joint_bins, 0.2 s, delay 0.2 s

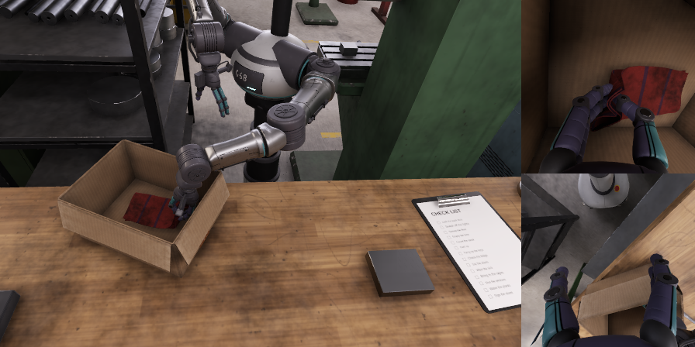R joints 148 -1 53 95 -27 -67 -30, 276 18 1058, 0 0 -100, 0 100 0, 83, tips 0 -50 96, 8 49 97, -8 49 97. L joints 90 19 80 48 99 68 -32, 493 131 902, 19 -16 -97, 48 -85 23, 0, tips 0 8 97, 8 0 98, -8 0 98. Torso joints 319. Camera 742 534 1522, -56 -41 -72, -64 77 7

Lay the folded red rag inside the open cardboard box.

128 128 128 128 128 128 128 255 128 128 128 128 128 128 128 128 128 128 129 128 129 128 128 128 0 128 138 132 128 116 132 128 116 131 128
